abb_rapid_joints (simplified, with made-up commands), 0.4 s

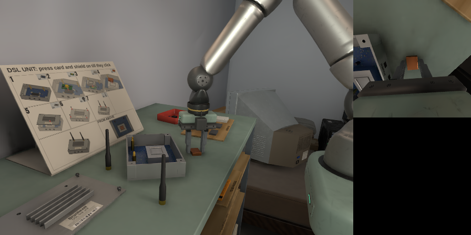R joints 35 35 38 123 -39 34 84, 460 -23 17, 0 0 -100, -80 -60 0, 37. Torso joints 476. Base. Camera 228 651 322, 39 -88 -28, -91 -42 4
MoveAbsJ [34.8,35.0,37.8,122.8,-38.5,34.4,83.8], v10, fine, tool0;
g_MoveTo 37.1;
Set_torso [476.1];
Set_base [0.0,0.0,0.0];

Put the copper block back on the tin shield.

MoveAbsJ [35.2,34.6,38.2,122.8,-38.0,34.9,83.3], v10, fine, tool0;
g_MoveTo 0.1;
